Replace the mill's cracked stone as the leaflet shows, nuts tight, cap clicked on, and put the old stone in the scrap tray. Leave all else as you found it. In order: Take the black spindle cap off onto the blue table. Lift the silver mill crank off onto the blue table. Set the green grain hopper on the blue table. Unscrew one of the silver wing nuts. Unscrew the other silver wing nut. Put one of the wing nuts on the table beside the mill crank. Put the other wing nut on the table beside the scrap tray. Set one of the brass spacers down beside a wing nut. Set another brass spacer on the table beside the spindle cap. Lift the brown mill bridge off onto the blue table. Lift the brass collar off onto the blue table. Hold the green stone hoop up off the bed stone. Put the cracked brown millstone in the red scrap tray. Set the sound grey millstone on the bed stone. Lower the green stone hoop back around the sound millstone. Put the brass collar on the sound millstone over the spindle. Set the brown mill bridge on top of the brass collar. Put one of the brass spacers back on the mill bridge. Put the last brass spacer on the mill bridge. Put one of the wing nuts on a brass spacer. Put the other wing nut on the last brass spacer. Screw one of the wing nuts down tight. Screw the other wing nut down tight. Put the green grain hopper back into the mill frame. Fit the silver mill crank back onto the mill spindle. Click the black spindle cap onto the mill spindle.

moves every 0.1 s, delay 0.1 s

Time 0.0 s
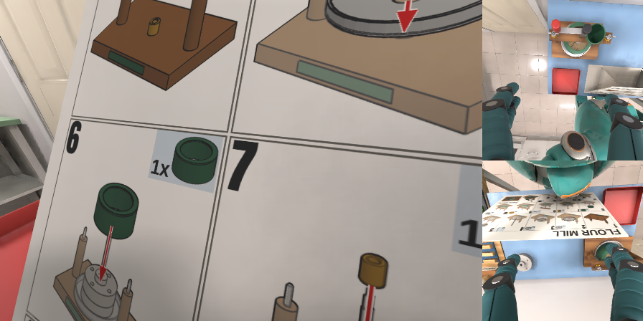C526 R521459272500600500405500533126t500425646i512574647m488574647e588433265 L449445302500600499595500467126t500575645i512426647m488426647e391412263 E519526

hold
B499502503
B498507510
B495513520
B492519529
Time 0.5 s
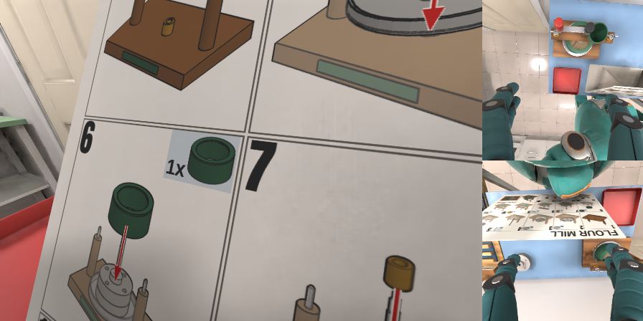C526 R521459272499600500405500533126t500425646i512574647m488574647e588433265 L449445302499600499595500467126t500575645i512426647m488426647e391412263 E519526

B490525537
B488529544
B487532549
B486534552
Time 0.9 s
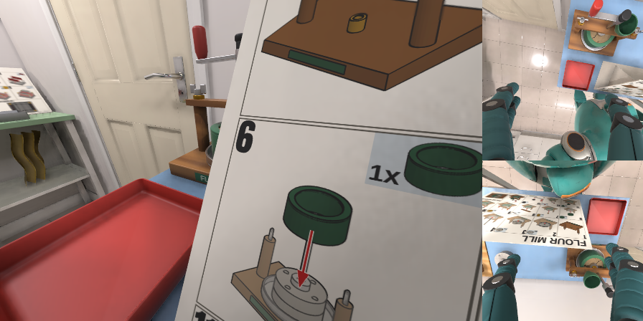C526 R521459272500600500405500533126t500425646i512574647m488574647e588433265 L449445302500600499595500467126t500575645i512426647m488426647e391412263 E519526

B485534553
B486533551
B487531548
B488528543
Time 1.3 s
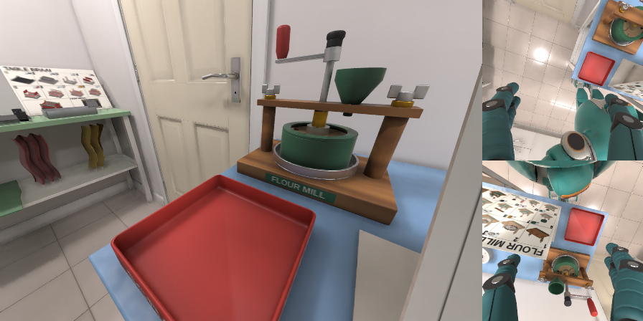C526 R521459272500600500405500533126t500425646i512574647m488574647e588433265 L449445302500600499595500467126t500575645i512426647m488426647e391412263 E519526

B490524536
B493518528
B496512519
hold
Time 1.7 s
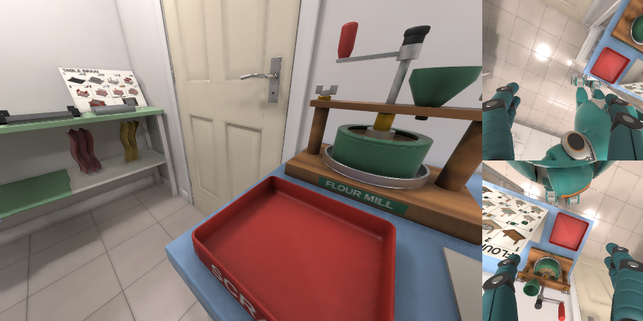C526 R521459272500600500405500533126t500425646i512574647m488574647e589433265 L449445302500600499595500467126t500575645i512426647m488426647e392412263 E519526

hold
hold
hold
hold
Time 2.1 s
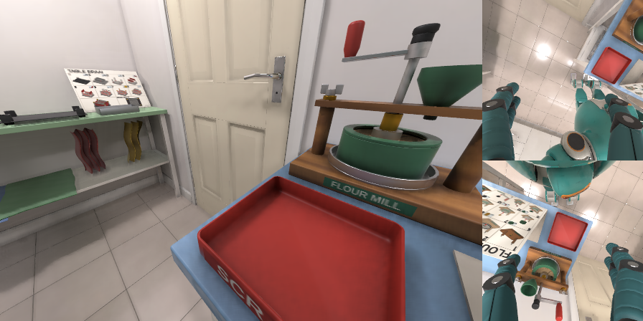C526 R521459272500600500405500533126t500425646i512574647m488574647e588433265 L449445302500600499595500467126t500575645i512426647m488426647e391412263 E519526

hold
hold
hold
R500497499e496501502 L500497499
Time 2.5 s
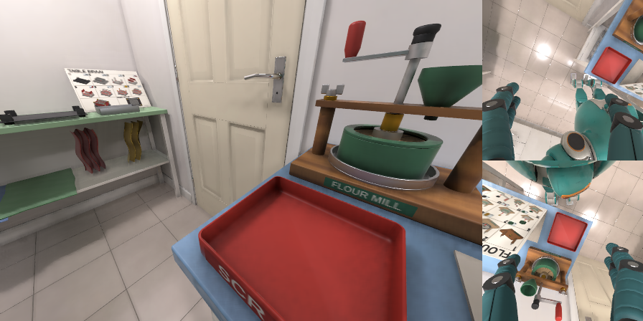C526 R521459272500600500405500533126t500425646i512574647m488574647e588433265 L449445302500600499595500467126t500575645i512426647m488426647e391412263 E519526

R499489498501500500500e495498501 L499489497501500500500e501487490
R498480497502500499500e494486495 L498479496502500499500e502474482
R499475497e496477488 L499474496e505465478
R500475498501500500500e497476484 L500475498501500500500e508462478
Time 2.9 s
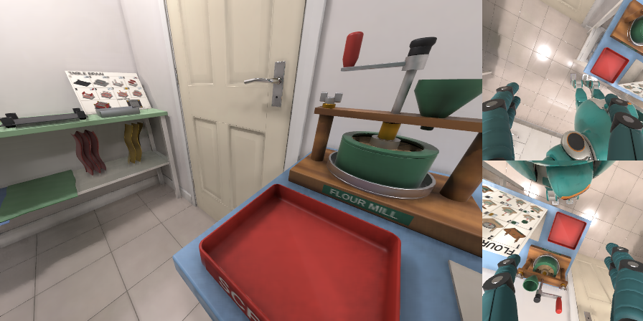C526 R520458270501600502405500533126t500425646i512574647m488574647e586435262 L448444300501600501595500467126t500575645i512426647m488426647e392410256 E519526

R501484501e499483484 L501484502e511464482
R502494504498500501500e500491487 L502494506498500501500e512473488
R502502505 L502503507
R501505504498500500500
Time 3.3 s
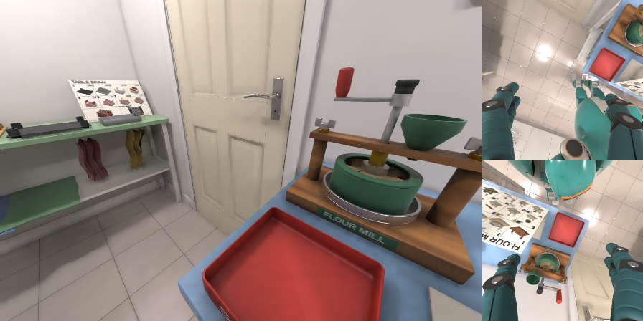C526 R521464271500600500405500533126t500425646i512574647m488574647e586440256 L449450301499600499595500468126t500575645i512426647m488426647e397408250 E519526

hold
R499497499
hold
L500499499500500500500 E493500
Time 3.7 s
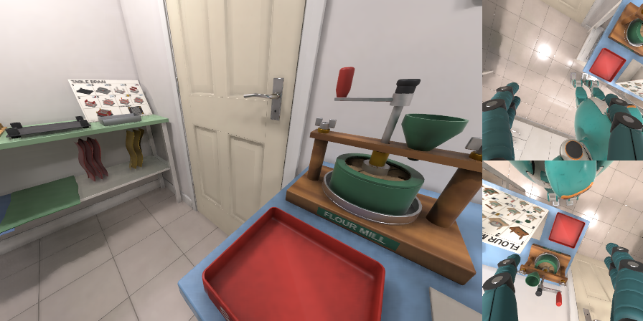C526 R521464271500600500405500532126t500425646i512574647m488574647e586440257 L449450301500600500595500468126t500575645i512426647m488426647e397408251 E519526

E471499
L500500500 E439497
E409496
E394495
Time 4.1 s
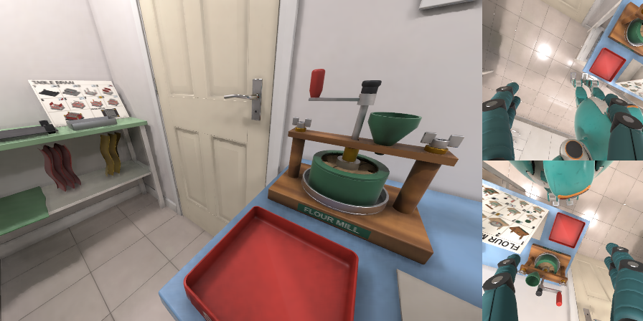C525 R511464274500600500401500513126t500425646i512574647m488574647e578440273 L435450289500600499599500487126t500575645i512426647m488426647e394408229 E508525

E399495
E425496
hold
hold
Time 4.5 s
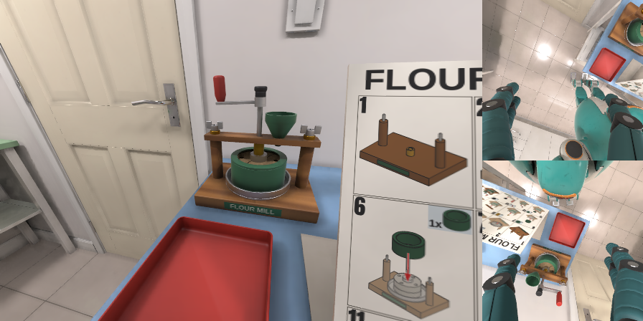C524 R494465274500600500403500477126t500425646i512574647m488574647e556441297 L417450261500600499597500523126t500575645i512426647m488426647e399409191 E487524

hold
hold
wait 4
L500499500
L499498500501498500500
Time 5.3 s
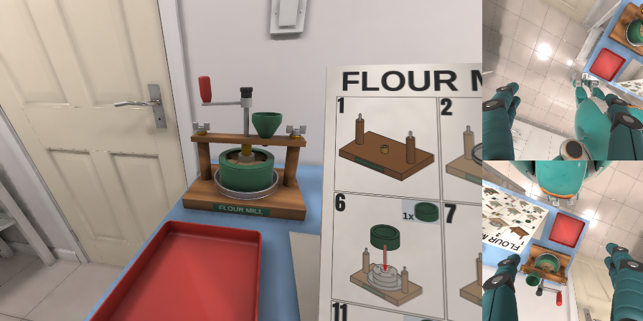C524 R493465274500600500403500475126t500425646i512574647m488574647e554441298 L416450259500600499597500525126t500575645i512426647m488426647e400409189 E486524

L497498499503497499500
L496497498504496499500
L495496498504495499500e498501490
L494495499505493499500e499501489
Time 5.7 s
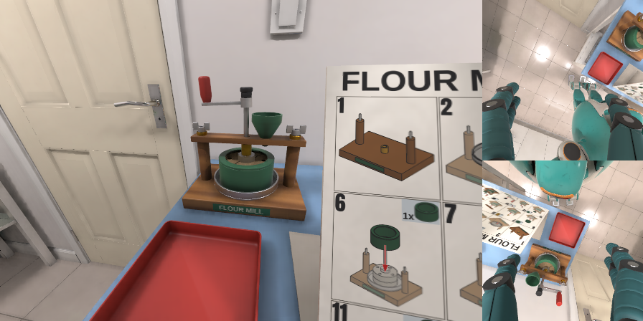C524 R493465274500600500403500475126t500425646i512574647m488574647e554441298 L414449259501600504595498531126t500575645i512426647m488426647e399410186 E486524

L494494499506492498500e497503487
L493495498507492497500e494506487
L493493498508491497500e493507485
L492493498508490496500e492509485
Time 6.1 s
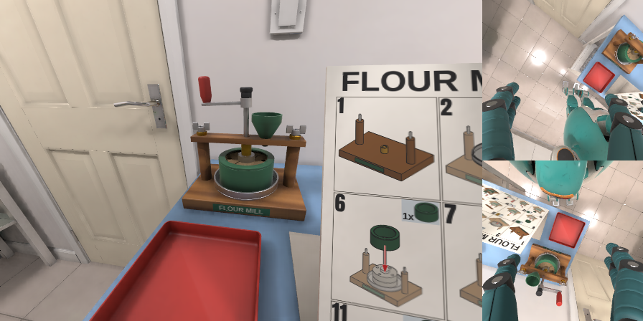C524 R493465274500600500403500475126t500425646i512574647m488574647e554441298 L412446258504599515590490542126t500575645i512426647m488426647e397412180 E486524

L493493498509489495500e491510484
L493494499509489494500e490512484
L493493499510489494500e490513485
L494494501510489493500e489515487
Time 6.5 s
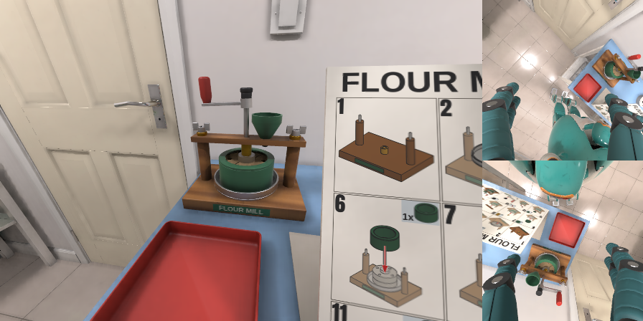C524 R493465274500600500403500475126t500425646i512574647m488574647e554441298 L409444258508595529581476554126t500575645i512426647m488426647e393417173 E486524

L495493502510489491500e488516488
L497494503510490490500e488517490
L499494504509490490500
L501494505509490489500
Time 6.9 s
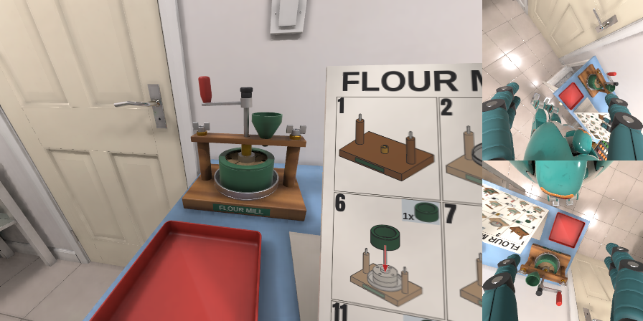C524 R493464274500600500403500475126t500425646i512574647m488574647e554441298 L408441260515588544567458561126t500575645i512426647m488426647e387424169 E486524

L504494506508491487500
L510498506506492484500e485520501
L515501507503492483500e485520505
L520501507501493482500e486518509
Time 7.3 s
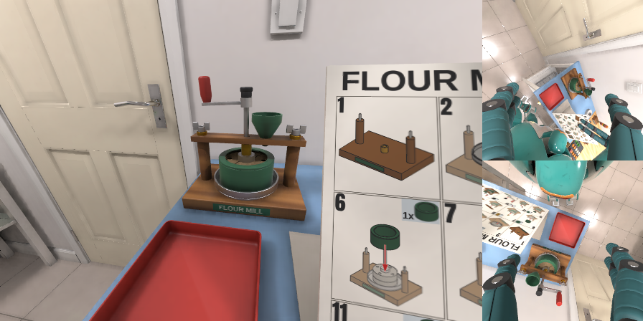C524 R493464274500600500403500475126t500425646i512574647m488574647e554441298 L412439263527579555548439564126t500575645i512426647m488426647e381433169 E486524

L524502508500494482500e487517512
L528499508499495483500e488515514
L531499507498496483500e489513518
L534499506497497484500
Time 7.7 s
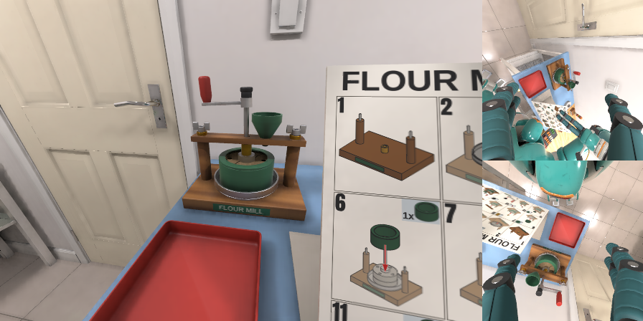C524 R493464274500600500403500475126t500425646i512574647m488574647e554441298 L424439266542571557525431568126t500575645i512426647m488426647e376439175 E486524

L538498504496498485500
L539498503494499486500e494504523
L536500503492499488500e497499525
L521512512485495491500e498498531
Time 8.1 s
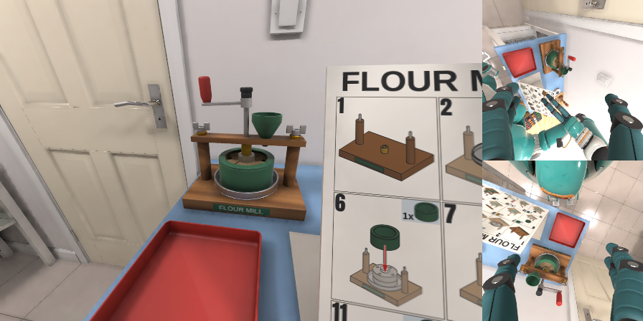C524 R493465274500600500403500475126t500425646i512574647m488574647e554441298 L440439268554566552510434574126t500575645i512426647m488426647e373441185 E486524

L505526523478490493500e499499536
L497533527475487496500e501498537
L498535525476486500500e503496537
L499534521478486503500e506494535
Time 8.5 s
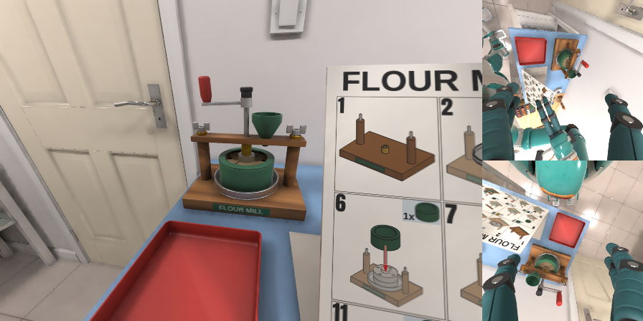C524 R493465274500600500403500475126t500425646i512574647m488574647e555441297 L441452277550578536492463592126t500575645i512426647m488426647e374440201 E486524

L499534519479485505500e508493533
L499532517480485507500e510491531
L498529515482486509500e511490528
L497526512485486510500e512490525
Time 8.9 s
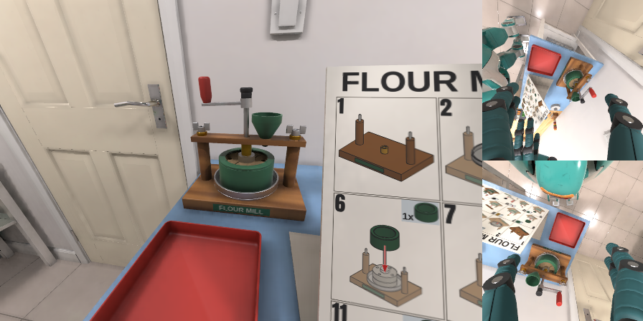C524 R493465274500600500403500475126t500425646i512574647m488574647e554441298 L440466284536591520473490596126t500575645i512426647m488426647e378436214 E486524

L496524509487486510500e513489522
L495521508489487510500e512490519
L494518507490488511500e512491518
L493515506492489511500e511492515
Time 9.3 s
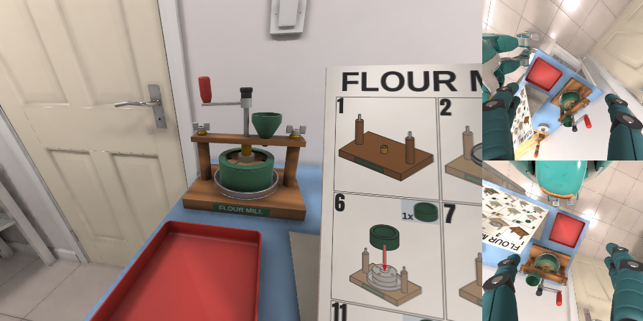C524 R493465274500600500403500475126t500425646i512574647m488574647e554441298 L437475287518598508456501590126t500575645i512426647m488426647e383432223 E486524

L494511505494490510500e511491512
L494511503495491508500e510493511
L495508503496493507500e509494510
L495505502497494506500e507494506
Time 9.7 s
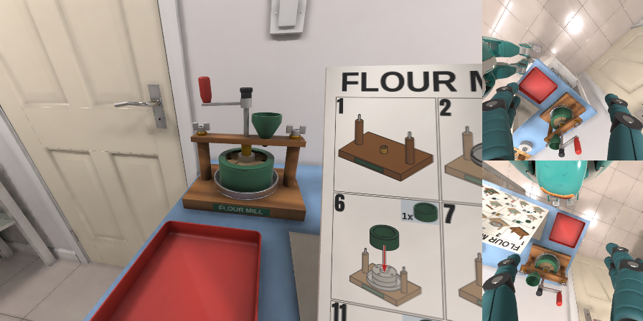C524 R493465274500600500403500475126t500425646i512574647m488574647e554441298 L434480289505600502444501583126t500575645i512426647m488426647e387429228 E486524

L496505502498495505500
L498501501499497503500
hold
hold
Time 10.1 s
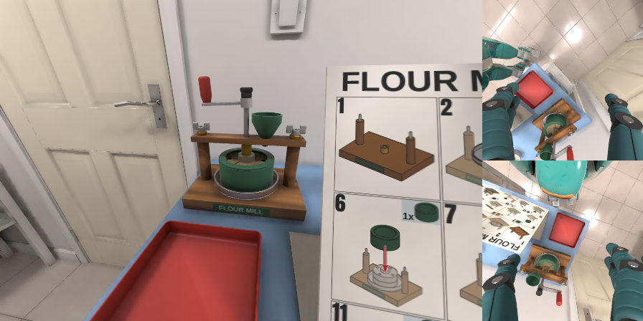C524 R493465274500600500403500475126t500425646i512574647m488574647e554441298 L433481289500600500440500580126t500575645i512426647m488426647e389428229 E486524

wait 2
R500500500500501500500 L500500500
R500501500500503500500
R499501500500505500500
R499501500500508500500
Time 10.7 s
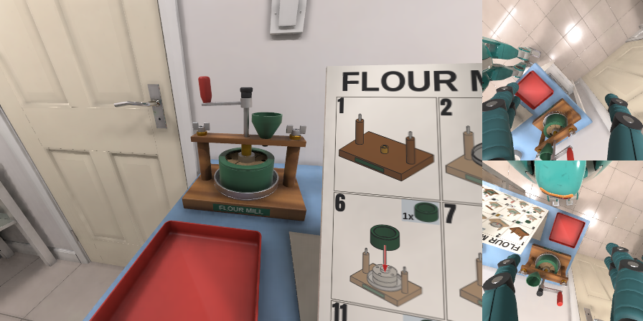C524 R493465274500600500403500478126t500425646i512574647m488574647e554441298 L433481289500600500440500580126t500575645i512426647m488426647e389428229 E486524

R499502500500510499500
R499502500500512499500
R498503500499514499500
R498503501499516499500
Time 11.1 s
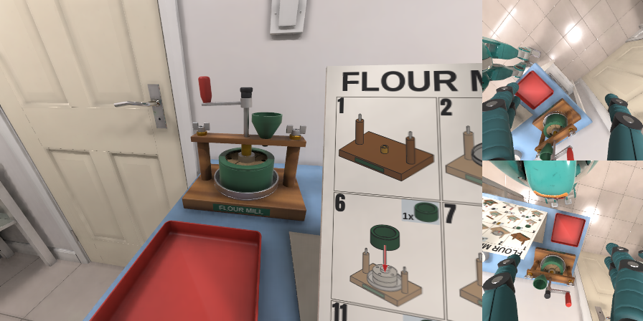C524 R492466274501600500400501493126t500425646i512574647m488574647e554440298 L433481289500600500440500580126t500575645i512426647m488426647e389428229 E486524

R499503501500518499500
R499504501501521499500e503492497
R498505501500523498500e502492497
R498504501500524498500e501493497
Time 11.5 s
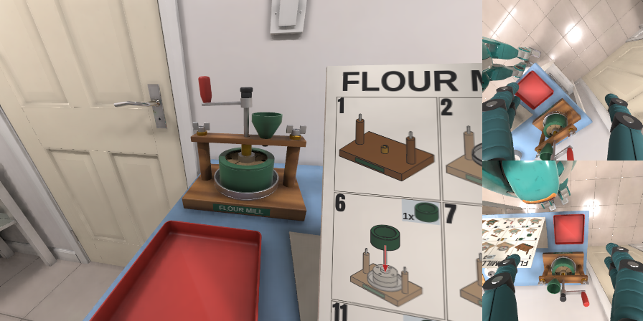C524 R492467274503600499403503522126t500425646i512574647m488574647e555437297 L433481289500600500440500580126t500575645i512426647m488426647e389428229 E486524

R498505502500526498500e501494498
R498505502501528498500e502493497
R498506502501530498500e502493497
R498505502502531499500
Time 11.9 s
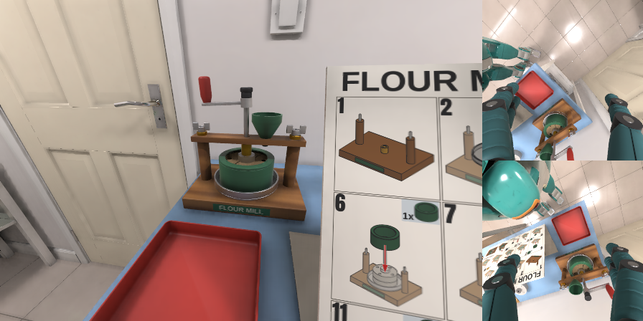C524 R491470275506600498419506558126t500425646i512574647m488574647e555434295 L433481289500600500440500580126t500575645i512426647m488426647e389428229 E486524

R499507504502533498500
R499506504502534498500
R499505505502535498500e503490496
R499506505502537498500e504489495
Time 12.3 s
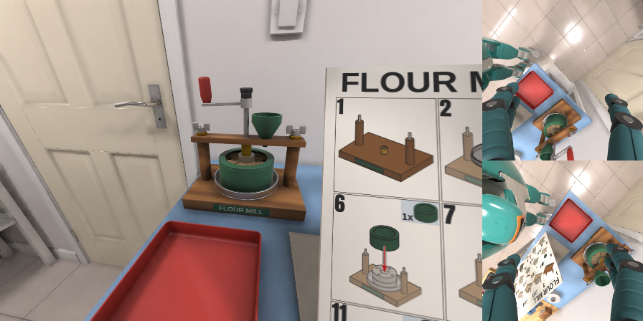C524 R490472276508600497457506590126t500425646i512574647m488574647e556431294 L433481289500600500440500580126t500575645i512426647m488426647e389428229 E486524

R499506506502538498500e503491496
R500505506503539498500e503491495
R500506507503540498500e503492496
R500505508503540498500e504491495
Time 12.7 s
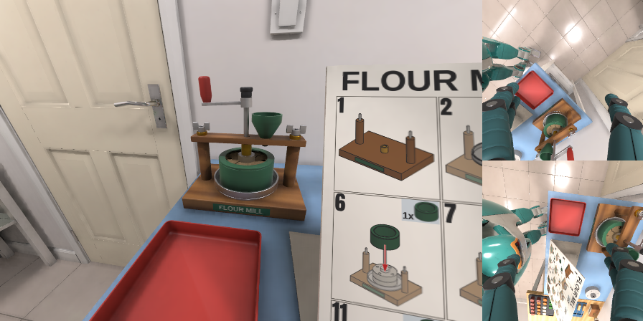C524 R490475279509599496513503599126t500425646i512574647m488574647e558427292 L433481289500600500440500580126t500575645i512426647m488426647e389428229 E486524

R501507509503541498500e503493496
R501505509504541498500e504491495
R501505509504541498500e504491495
R501505510504541499500e504493496
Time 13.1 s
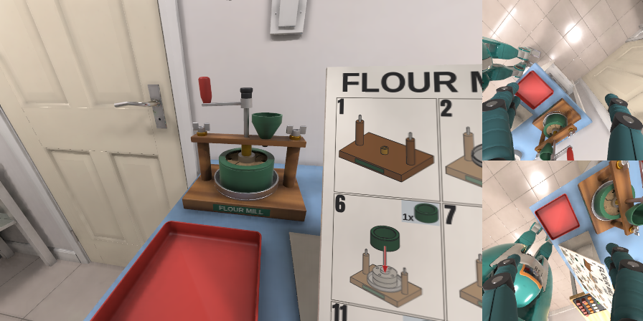C524 R490477283510599495567497574126t500425646i512574647m488574647e559424290 L433481289500600500440500580126t500575645i512426647m488426647e389428230 E486524

R502503511504541499500e505492495
R503504511504541499500e504492495
R503504511504541499500e504491494
R503504511503540499500
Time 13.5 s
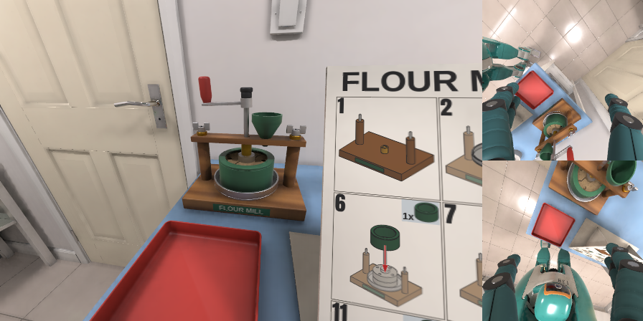C524 R491479287508600495597493522126t500425646i512574647m488574647e561420288 L433481289500600500440500580126t500575645i512426647m488426647e389428230 E486524

R503502511503539499500
R503504512503538499500
R503502512504537500500
R504501512503536500500
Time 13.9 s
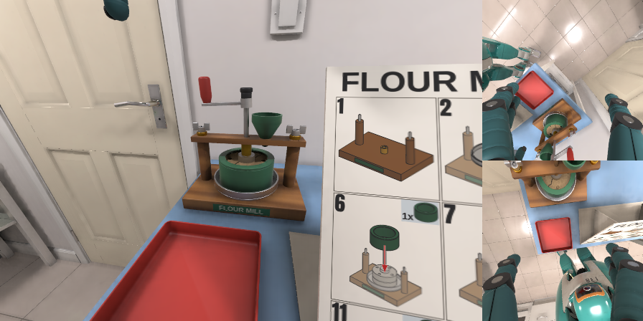C524 R492480292507600495593492465126t500425646i512574647m488574647e562418286 L433481289500600500440500580126t500575645i512426647m488426647e389428229 E486524

R504501511503535500500e504492494
R504502511503534500500e503492494
R504501511503532500500e504494495
R504500511502529500500e503493494
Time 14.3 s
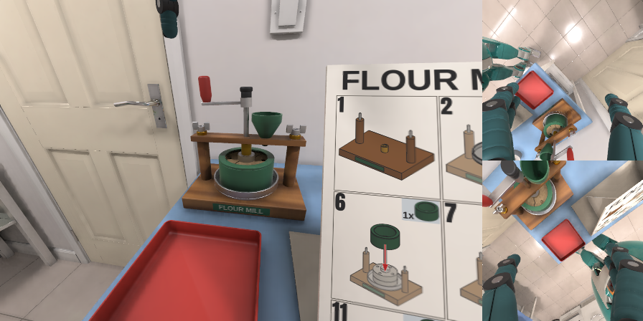C524 R494481297505600496564494423126t500425646i512574647m488574647e564415284 L433481289500600500440500580126t500575645i512426647m488426647e389428229 E486524

R504500510502528501500e502494495
R504501509502526501500
R504500509502524501500
R504500509501522500500
